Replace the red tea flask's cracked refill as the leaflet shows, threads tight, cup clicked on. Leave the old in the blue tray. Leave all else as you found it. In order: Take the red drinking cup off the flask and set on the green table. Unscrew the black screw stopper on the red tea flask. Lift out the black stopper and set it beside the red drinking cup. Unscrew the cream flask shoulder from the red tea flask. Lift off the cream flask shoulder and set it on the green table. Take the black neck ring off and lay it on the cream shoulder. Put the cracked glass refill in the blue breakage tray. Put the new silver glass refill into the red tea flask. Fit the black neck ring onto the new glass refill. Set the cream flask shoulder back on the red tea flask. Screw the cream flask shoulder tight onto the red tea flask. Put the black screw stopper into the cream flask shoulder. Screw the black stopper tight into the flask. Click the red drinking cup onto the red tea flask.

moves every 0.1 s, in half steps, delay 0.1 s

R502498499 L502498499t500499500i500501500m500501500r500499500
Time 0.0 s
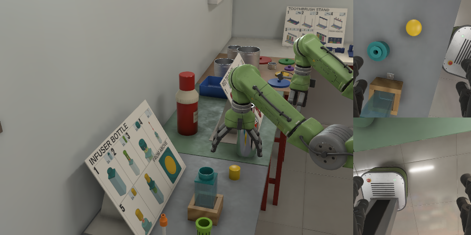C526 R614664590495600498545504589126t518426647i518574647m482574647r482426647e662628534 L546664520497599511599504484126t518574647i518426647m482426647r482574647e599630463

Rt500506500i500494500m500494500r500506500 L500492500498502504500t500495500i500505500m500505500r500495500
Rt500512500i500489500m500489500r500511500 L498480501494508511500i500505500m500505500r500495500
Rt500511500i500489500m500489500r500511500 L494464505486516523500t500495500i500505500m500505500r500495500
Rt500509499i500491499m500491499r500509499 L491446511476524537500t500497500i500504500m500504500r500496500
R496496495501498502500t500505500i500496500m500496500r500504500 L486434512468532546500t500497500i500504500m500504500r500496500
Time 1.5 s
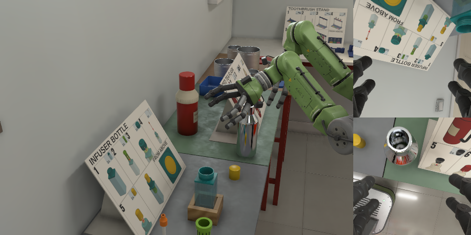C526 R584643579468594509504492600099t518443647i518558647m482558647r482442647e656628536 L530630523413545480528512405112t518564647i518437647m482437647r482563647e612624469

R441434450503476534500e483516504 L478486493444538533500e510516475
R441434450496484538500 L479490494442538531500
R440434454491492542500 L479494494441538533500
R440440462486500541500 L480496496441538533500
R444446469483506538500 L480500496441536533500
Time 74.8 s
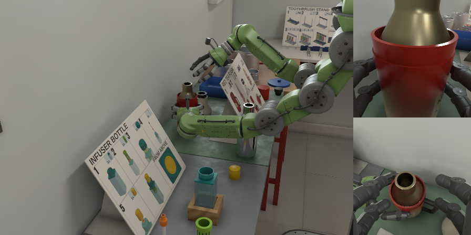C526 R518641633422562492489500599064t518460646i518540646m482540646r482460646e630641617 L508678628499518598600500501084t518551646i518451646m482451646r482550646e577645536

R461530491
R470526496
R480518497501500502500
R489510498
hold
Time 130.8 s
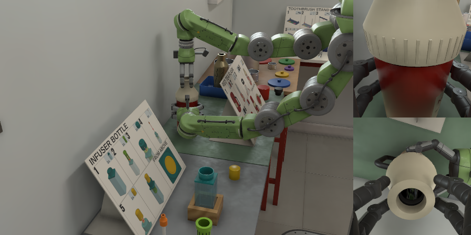C526 R509647630500600500508500400057t518463646i518537646m482537646r482464646e581608619 L508678628499518598600500502084t518551647i518451646m482451646r482550646e577646535

R504498499501384502500
R504498499500384500500
R503500498500388500500e498496501 Le496500501
R503498500500408500500
R504498499500434500500
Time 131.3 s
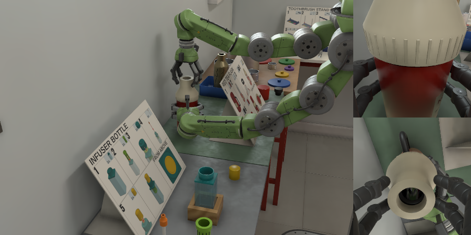C526 R509647630500600500591500458057t518463646i518537646m482537646r482464646e582608619 L508678628499518598600500501084t518551647i518451646m482451646r482550646e577646535

R504498499500464500500
hold
hold
hold
hold
R503500500
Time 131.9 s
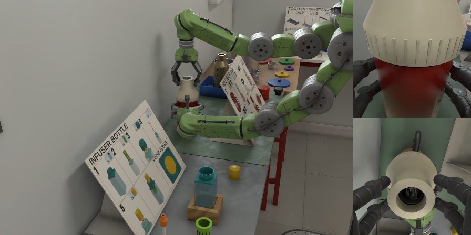C526 R509647630500600500599500488057t518463646i518537646m482537646r482464646e582608619 L508678628499518598600500501084t518551647i518451646m482451646r482550646e577646535

hold
hold
hold
R503500498500496500500t500505500i500495500m500495500r500505500
R503500498500492500500t500511500i500489500m500489500r500511500
Rt500512500i500488500m500488500r500512500
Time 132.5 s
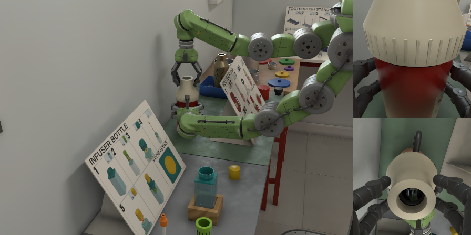C526 R509648630500600500599500490053t518466646i518535646m482535646r482466646e582608619 L508678628499518598600500501084t518551647i518451646m482451646r482550646e577646535

R504498499501500502500t500502499i500495499m500495499r500504499
R504498499501518502500t500516495i500477492m500477492r500523492
R504498499500538500500t500530487i500458480m500459480r500542480
R503498500500568500500t500537482i500451472m500452472r500550471
R503496500500592500500t500536483i500452473m500453474r500549472 Li499557479m499561480r499440479
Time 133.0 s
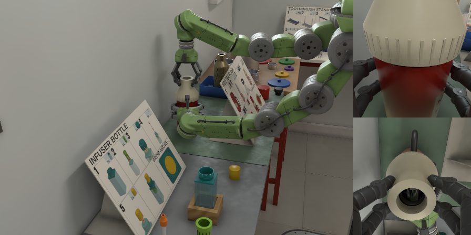C526 R509648630500600500596500472040t519472645i518528645m482527645r482473646e582608618 L508678628499518598600500501084t518551647i518451646m482451646r482550646e577646535

R504496499500604500500
R504496499500606500500t499534484
R504496499500608500500
R504496499500608500500e501486502
R504496499500608500500
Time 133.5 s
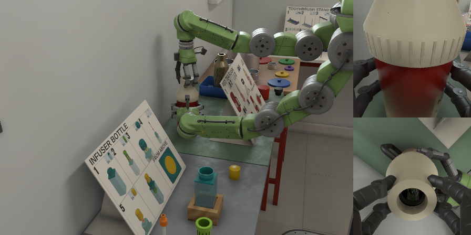C526 R509648630500600500532500405039t519473645i518528645m482527645r482473645e583604618 L509678628499518598600500501084t518551647i518451646m482451646r482550646e577646535

R503496500500608500500 Li499557479m499561480r499440479
R503496500500608500500 Li499557479m499561480r499440479
R504496499500608500500 Li499557479m499561480r499440480
R504496499500608500500 Li499557479m499561480r499440480
R504496499500608500500e498482501 Li499557479m499561480r499440479
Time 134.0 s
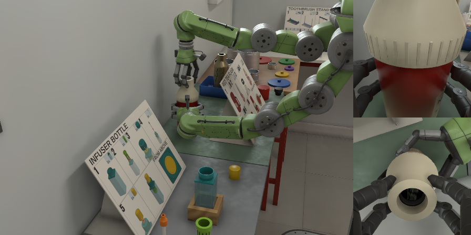C526 R509648630500600500438500422039t519473645i518528645m482527645r482473645e584599618 L508678628499518598600500501084t518551647i518451646m482451646r482550646e577646535

R504496499500608500500e496494501 Li499557479m499561480r499440479
R503496498500608500500 Li499557479m499561480r499440479
R503496498500608500500e497492500 Li499557479m499561480r499440479
R504496499500608500500e497498500 Li499557479m499561480r499440480
R504496499500606500500e497498500 Li499557479m499561480r499440480
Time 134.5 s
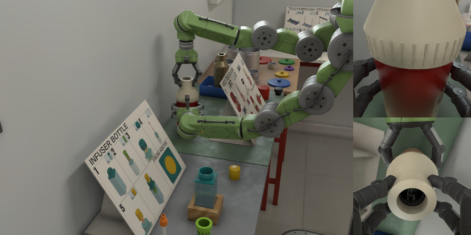C526 R509648630500600500400500510039t519473645i518528645m482527645r482473645e584597618 L508678628499517598600500501084t518551647i518451646m482451646r482550646e577646535

R504496499500600500500e496500501 Li499557479m499561480r499440479
R503496498500584500500 Li499557479m499561480r499440479e492494503
R502496499500566500500e494494502 Li499557479m499561480r499440480
R502496499500550500500 Li499557479m499562480r499440480
R504496499500542500500e494504502 Li499557479m499562480r499440480e498498501
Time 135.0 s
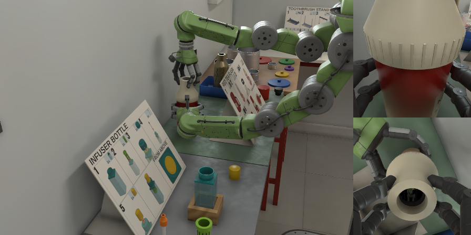C526 R509648630500600500435500576039t519472645i518528645m482527645r482473645e585597618 L508678628499518598600500501084t518551647i518451646m482451646r482550646e577646535

R504496499500540500500 Li499557479m499562480r499440480
R502496499498538501500 Li499557479m499561480r499440480
R502496499498530501500 Li499557479m499561480r499440480
R502496499500520500500 Li499557479m499561480r499440480
R502496499500514500500 Li499557479m499562480r499440480
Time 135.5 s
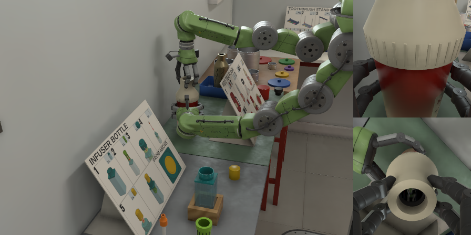C526 R509648630500600500459500591039t518472645i518527645m482527645r482473645e585597618 L509678628501518598600500499084t518551646i518451646m482451647r482550646e576645536

Li499557479m499562480r499440480
Li499557479m499561480r499440480
Li499557478m499562479r499440479
Rt500527490i501462483m501463484r501538482 Li499557478m499562479r499440479
R503494500500506500500t500509497i500486496m500486496r500514496 Li499557478m499562479r499440479
R503494500500502500500t500499500i500500501m500500501r500500501 Li499557479m499562479r499440480
Rt500499500i500501500m500501500r500499500 Li499557479m499562480r499440480
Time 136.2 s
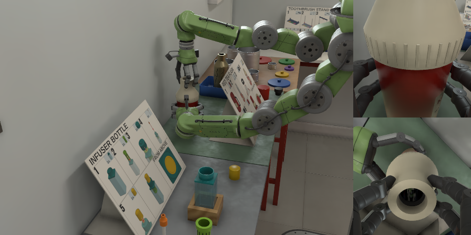C526 R509648630501600500459500591041t519471645i518528646m482528646r482472646e585597618 L509678628502518598600500498084t518551646i518451646m482451647r482550646e575645536

Rt500499500i500501500m500501500r500499500 Li499557478m499562479r499440479
Rt500499499i500502499m500501499r500499499 Li499557478m499562479r499440479
R502496499t500495500i500505500m500505500r500494500 Li499557478m499562479r499440479
R502486499t500494501i500506500m500506500r500493500e496496501 Li499557479m499562480r499440480
R504474499t500496501r500494500e496494501 Li499557479m499562480r499440480
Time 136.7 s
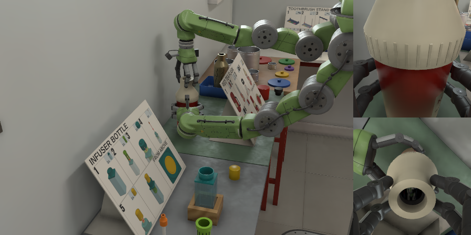C526 R509647630500600500461500592050t519467645i518533646m482533646r482467646e584596618 L508678628499518598600500501084t518551647i518451646m482451647r482550646e577646535

R507454507r500497500e496482505 Li499557479m499562480r499440480
R508438519m500501501e494466512 Li499557478m499562479r499440479
R513434542t500500501 Li499557478m499562479r499440479
R520442567i500500501 Li499557479m499562480r499440480
R531456586 Li499557479m499562480r499440480
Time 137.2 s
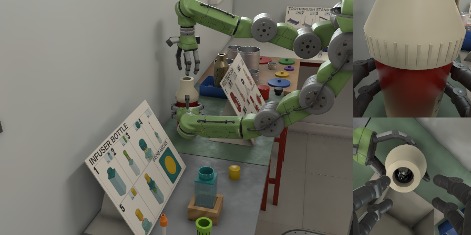C526 R510634636500600500461500592056t519464646i518536646m482537647r482463646e584590621 L508678628499518598600500501084t518551647i518451646m482451647r482550646e577646535

R538468598 Li499557479m499562480r499440480
R544478601e517494552 Li499557478m499562479r499440479
R550482602e520500552 Li499557478m499562479r499440479
R555486598e526500550 Li499557479m499562480r499440480
R560490595500500500500e527500549 Li499557479m499562480r499440480
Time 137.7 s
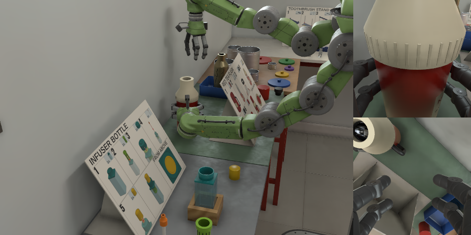C526 R521627662500600500461500592056t519464647i518536647m482536647r482463646e589586633 L508678628499518598600500501084t518551647i518451646m482451647r482550646e577646535

R565492591e531504547 Li499557479m499562480r499440480
R571496590e531506544 Li498557478m499562479r499440479
R574498587e534508542 Li498557478m499562479r499440479
R578502582e538512539 Li498557479m498562480r499440480e492492503
R581506577e540516536 Li498557479m498562480r498440480
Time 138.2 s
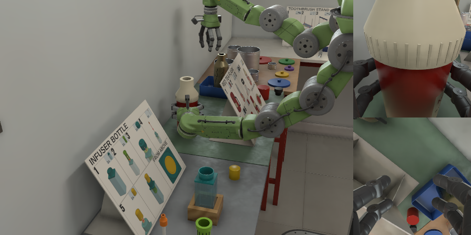C526 R539626687500600499461500592056t519464647i518536647m482536647r482463646e599587645 L508678628499518598600500501084t518551647i518451646m482451647r482550646e577647535

R585508572e542516532 Li498557479m498562480r498440480
R589514567e545518529 Li498557478m498562479r498440479
R591516563 Li498557478m498562479r498440479
R593520559 Li498557479m498562480r498440480
R596522552 Li498557479m498562480r498440480
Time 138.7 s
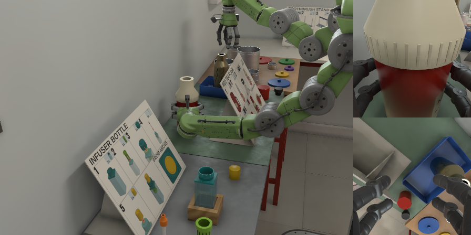C526 R562629706499600499461500592056t519464647i518536647m482536647r482463646e612592653 L508678628499518598600500501084t518551647i518451646m482451647r482550646e577646535

R598528546502498499500 Li498557479m498562480r498440480
R599532543502494499500 Li498557478m498562479r498440479
R600536537499494498500 Li498557478m498562479r498440479
R598540531499494498500 Li498557478m498562479r498440479
R599546526500492500500e548532498 Li498557479m498562480r498440480
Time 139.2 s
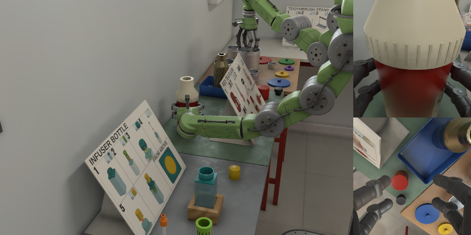C526 R588638718500600499458501591056t519464647i518536647m482536647r482463646e626600656 L508678628499518598600500501084t518551647i518451646m482451647r482550646e577646535

R597550522502492499500e549528493 Li498557479m498561480r498440480
R595556516502492499500e545536490 Li498557479m498561480r498440480
R591562511499492498500e542542490 Li498557478m498562479r498440479e497496502
R586568508499492498500e539548489 Li498557478m498562479r498440479e497490502
R579574505502492499500 Li498557478m498562479r498440479
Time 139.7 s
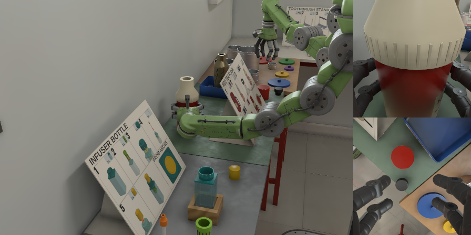C526 R613653723500600499451501587056t519464647i518536647m482536647r482463646e639610654 L509678628499518598600500501084t518551647i518451646m482451647r482550646e577646535

R572586501502492499500 Li498557479m498561480r498440480
R563590499500492500500 Li498557479m498561480r498440480
R549594497500494500500 Li498557478m498562479r498440479
R537590496502496499500 Li498557478m498561479r498440479
R522570497 Li498557479m498561480r498440480
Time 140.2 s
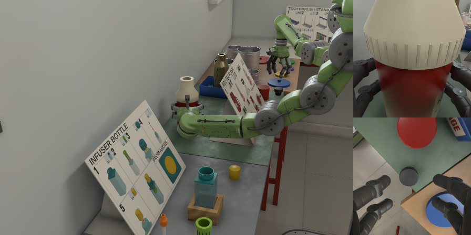C526 R630677724500600499445501584056t519464647i518536647m482536647r482463646e647626651 L508678628499518598600500501084t518551647i518451646m482451647r482550646e577645535

R510546497502498499500 Li498557479m498561480r498440480
R505522497 Li498557479m498561480r498440480
Li498557478m498561479r498440479
Li498557478m498561479r498440479
Li498557479m498561480r498440480
Li498557479m498561480r498440480
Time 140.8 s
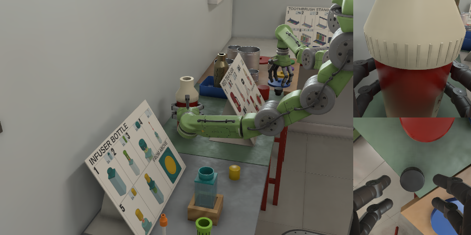C526 R632686724500600500444501583056t519464647i518536647m482536647r482463646e649632649 L508678628499518598600500501084t518551647i518451646m482451647r482550646e577645535

Li498557479m498561480r498440480
R498498497 Li498557478m498561479r498440479
Li498557478m498561479r498440479
R498498497 Li498557479m498561480r498440480
Li498557479m498561480r498440480
Li498557479m498561480r498440480
Li498557479m498561479r498440480
R502504499t500505500i500495500m500495500r500505501 Li498557479m498561479r498440480
R502514499 Li498557478m498561479r498440479
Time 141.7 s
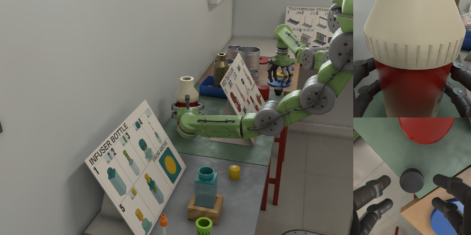C526 R632686724500600500444501583056t519464647i518536647m482536647r482463646e648632649 L508678628499518598600500501084t518551647i518451646m482451647r482550646e577645535

R500528497t500506500i500495500m500495500r500505500 Li498557478m498561479r498440479
R502540496t500506500i500494500m500495500r500505500 Li498557479m498561480r498440480
R502540496501500502500t500506500i500494500m500494500r500506500 Li498557479m498561480r498440480
R502530499t500506500i500494500m500494500 Li498557478m498561479r498440479
R500516497t500506500i500494500m500494500r500505500 Li498557479m498561479r498440480
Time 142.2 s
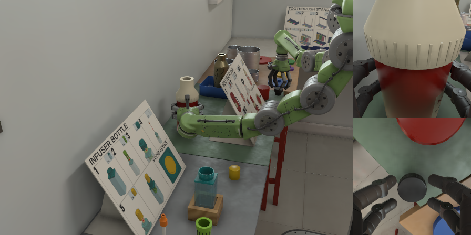C526 R632694724500600500444500583040t519473647i518528647m482529647r482471647e649635648 L508678628499518598600500501084t518551647i518451646m482451647r482550646e577645535

R500504497t500506500i500494500m500494500r500506500 Li498557479m498561479r498440480
R500500497t500506500i500494500m500494500r500506500 Li498557479m498561480r498440480
Rt500506500i500494500m500494500r500506500 Li498557478m498561479r498440479
Rt500501500i500494500m500499500r500506500 Li498557478m498561479r498440479
Rt500507497i500490497m500490497r500509497 Li498557479m498561479r498440480
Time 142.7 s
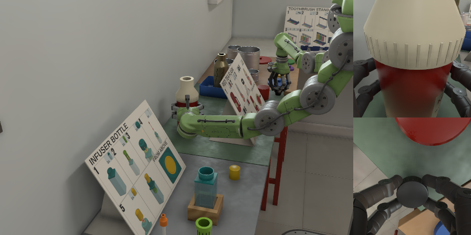C526 R632696724500600500444500583025t519480647i518521647m482522647r482478647e649636648 L508678628499518598600500501084t518551647i518451646m482451647r482550646e577645535

Rt500520491i500473487m500472487r500526488 Li498557479m498561480r498440480
Rt500531483i500459475m500457475r500541476 Li498557479m498561480r498440480
Rt500531483i500459474m500457474r500541475 Li498557479m498561479r498440480
Rt499523489i500467483m500466483r500533483 Li498557479m498561479r498440480
Rt499521490i500468484m500467484r500532484 Li498557479m498561479r498439480
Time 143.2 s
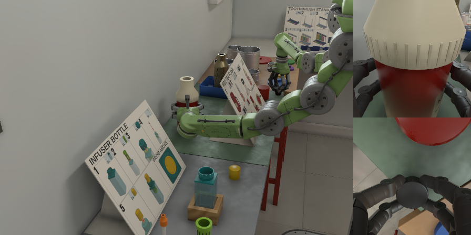C526 R632696724500600500444500583017t520484645i518518646m482519646r482481646e649636648 L508678628499518598600500501084t518551647i518451646m482451647r482550646e577645535

Li498557478m498561479r498439479
Ri500468483m500467483 Li498557478m498561479r498439479
Li498557479m498561479r498440480
Li498557479m498561479r498440480
R500494497 Li498557479m498561479r498439480
R500488497 Li498557478m498561479r498439479
R494472499 Li498557478m498561479r498439479
R484450502 Li498557479m498561479r498439480
R468430503 Li498557479m498561479r498440480
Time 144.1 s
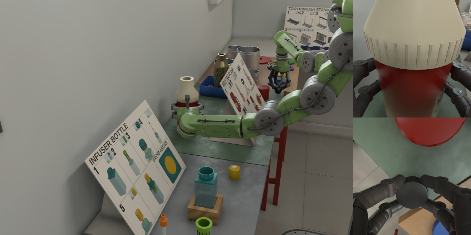C526 R631692724500600500444500583018t520484645i518518646m482519646r482481646e648635648 L509678628499518598600500501084t518551647i518451646m482451647r482550646e577645535

R448418503500498500500 Li498557479m498561479r498439480
R429418504500488500500 Li498557479m498561479r498439480
R416426503500472500500e458460527 Li498557479m498561479r498439480
R408434499500454500500e454464528 Li498557479m498561479r498439480
R405440494498436501500e453466524 Li498557479m498561479r498439480
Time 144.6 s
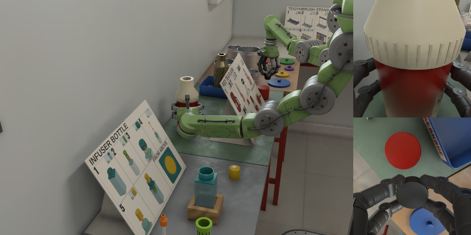C526 R614673725500600500433500574018t520484645i518518646m482519646r482481646e642625653 L508678628499518598600500501084t518551647i518451646m482451647r482550646e577645535

R401444489498422501500e451466520 Li498557479m498561479r498439480
R401448484500416500500t498523490i501466482m501465482r501535482e446472516 Li498557478m498561479r498439479
R402450479500414500500t498526487i501462478m501461478r501538478 Li498557479m498561479r498439480
R400452473500412500500t498529484i501459474m501457474r501542474 Li498557479m498561479r498439480
R401456467501412502500t499530483i501457472m501456472r501543472 Li498557479m498561479r498439480
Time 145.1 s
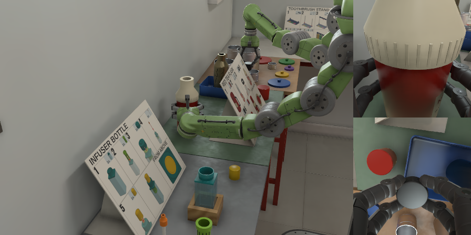C526 R587659722501600500400501509018t519484646i518518646m482519646r482481646e628616658 L508678628499518598600500501084t518551647i518451646m482451647r482550646e577646535

R403458463500414503500i501457472m501456472r501543472 Li498557479m498561479r498439480
R404458458498412501500i501457472m501456472r501543472 Li498557478m498561479r498439479
R405460452500412500500e444460490 Li498557479m498561479r498439480
R407464445501412502500e447462484 Li498557479m498561479r498439480
R411464440501412502500 Li498557479m498561479r498439480
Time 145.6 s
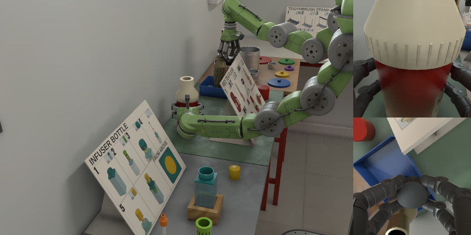C526 R561648711501600500425500434017t519484645i518518646m482519646r482481646e613607657 L508678628499518598600500501084t518551647i518451646m482451647r482550646e577646535

R415466435500412500500 Li498557479m498561479r498439480
R416466430500412500500e447472477 Li498557479m498561479r498439480
R420470425498412501500e450468471 Li498557479m498561479r498439480
R425472421500414503500t498529484i501457472m501456473r501543473e455472468 Li498557479m498561479r498439480
R431474416500412503500i501457472m501456473r501543473e457474464 Li498557479m498561479r498439480
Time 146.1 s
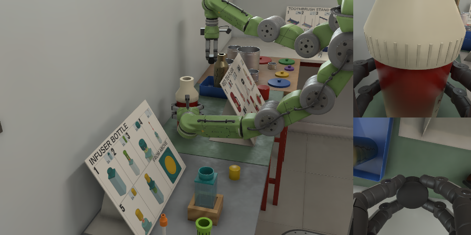C526 R538640693501600500497500400017t519484645i518518646m482519646r482481646e599599651 L508678628499518598600500501084t518551647i518451646m482451647r482550646e577645535

R435476411501412502500i501457472m501456473r501543473e459476460 Li498557479m498561479r498439480e497504502
R439478406500412500500i501457472m501456473r501543473 Li498557479m498561479r498439480
R443480403500412500500i501457472m501456473r501543473 Li498557479m498561479r498439480
R448480399498412501500i501457472m501456472r501543472e468486454 Li498557479m498561479r498439480
R457484398498414501500i501457472m501456472r501543472e471486452 Li498557479m498561479r498439480
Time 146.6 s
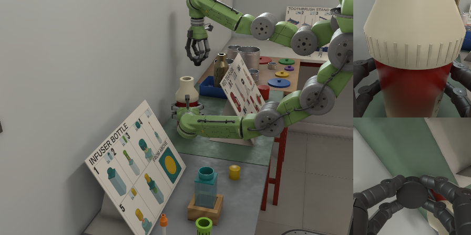C526 R521635669501600500571500430017t519484646i518518646m482519646r482481646e589593640 L508678628499518598600500501084t518551647i518451646m482451647r482550646e577646535

R462486395498414501500i501457472m501456472r501543472e474488450 Li498557479m498561479r498439480
R465488392501414502500i501457472m501456473r501543473e476496449 Li498557479m498561479r498439480
R471488393501422502500i501457472m501456472r501543472e480494448 Li498557479m498561479r498439480
R478492396500438500500i501457472m501456472r501543472e484492450 Li498557479m498561479r498439480
R485494413498458501500i501457472m501456472r501543472e488494459 Li498557479m498561479r498439480
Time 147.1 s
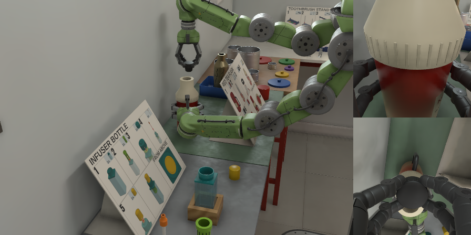C526 R510632642500600501600500497017t519484646i518518646m482519646r482481646e583591626 L508678628499518598600500501084t518551647i518451646m482451647r482550646e577645535

R493498439498476501500i501457472m502456472r502543472e490498473 Li498557479m498561479r498439480
R499498464498488501500i502457472m502456472r502543472 Li498557479m498561479r498439480
Ri502457472m502456472r502543472 Li498557479m498561479r498439480
Ri502457472m502456472r502543472 Li498557479m498561479r498439480
Ri502457472m502456472r502543472 Li498557479m498561479r498439480
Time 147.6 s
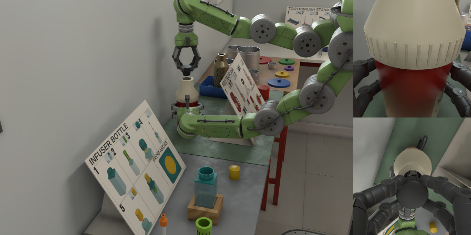C526 R508631630500600500599500514017t519484646i518518646m482519646r482481646e582591618 L508678628499518598600500501084t518551647i518451646m482451647r482550646e577645535

Ri502457471m502456472r502543472 Li498557479m498561479r498439480
Ri502457471m502456472r502543472 Li498557479m498561479r498439480
Ri502457471m502456472r502543472 Li498557479m498561479r498439480
R506500501i502457472m502456472r502543472 Li498557479m498561479r498439480
Ri502457472m502456472r502543472 Li498557479m498561479r498439480
Ri502457472m502456472r502543472 Li498557479m498561479r498439480
Ri502457472m502456472r502543472 Li498557479m498561479r498439480
Ri502457472m502456472r502543472 Li498557479m498561479r498439480
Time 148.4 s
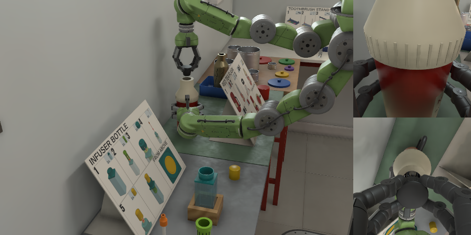C526 R509631630500600500599500514017t519484646i518518646m482519646r482481646e582591619 L508678628499518598600500501084t518551647i518451646m482451647r482550646e577645535

R504500499i502457472m502456472r502543472 Li498557479m498561479r498439480
R504506499i502457472m502456472r502543472 Li498557479m498561479r498439480
R503512500i502457471m502456472r502543472 Li498557479m498561479r498439480
R503520500502500499500i502457471m502456472r502543472 Li498557479m498561479r498439480
R503526500i502457471m502456472r502543472 Li498557479m498561479r498439480
R502526499i502457471m502456472r502543472 Li498557479m498561479r498439480
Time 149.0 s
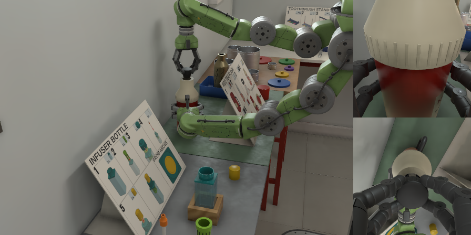C526 R509635630500600501599500514017t519484646i518518646m482519646r482481646e582593619 L508678628499518598600500501084t518551647i518451646m482451647r482550646e577645535

R503518500i502457471m502456472r502543472 Li498557479m498561479r498439480
R504514499i502457471m502456472r502543472 Li498557479m498561479r498439480
R504508499i502457471m502456472r502543472 Li498557479m498561479r498439480
R503504500i502457472m502456472r502543472 Li498557479m498561479r498439480
Ri502457472m502456472r502543472 Li498557479m498561479r498439480
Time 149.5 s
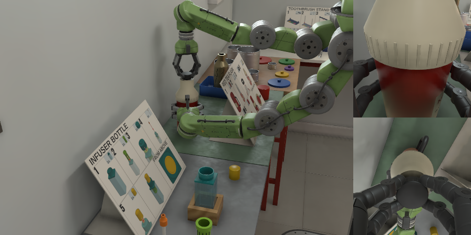C526 R509639630500600501599500514017t519484646i518518646m482519646r482481646e583596618 L508678628499518598600500501084t518551647i518451646m482451647r482550646e577645535

Ri502457472m502456472r502543472 Li498557479m498561479r498439480
Ri502457472m502456472r502543472 Li498557479m498561479r498439480
R504502499500504500500t498529485i502457472m502456472r502543472 Li498557479m498561479r498439480
R504502499500518500500i502457472m502456472r502543472 Li498557479m498561479r498439480
R503502500500536500500i502457472m502456472r502543472 Li498557479m498561479r498439480
R503502500500562500500i502457472m502456472r502543472 Li498557479m498561479r498439480
